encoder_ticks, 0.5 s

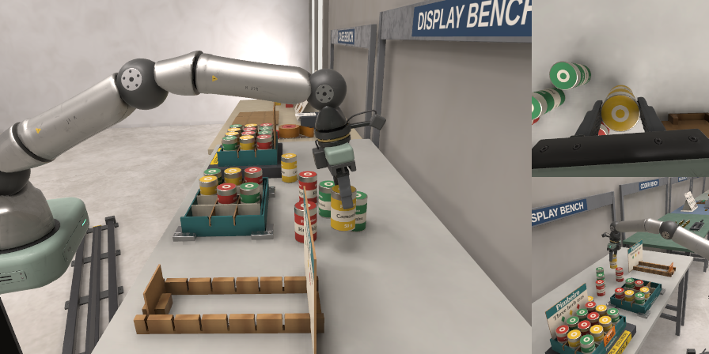R joints 8 59 -22 42 21 71 -13, 754 -206 133, 18 -4 -98, -20 -98 1, 51. Torso joints 479. Base. Camera 467 -835 449, 18 91 -36, 98 -21 -5
2144,2721,1794,2530,2290,2852,1905,51,479,0,0,2048

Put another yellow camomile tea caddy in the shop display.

2086,2536,1801,2788,2285,2796,1681,41,479,0,0,2048
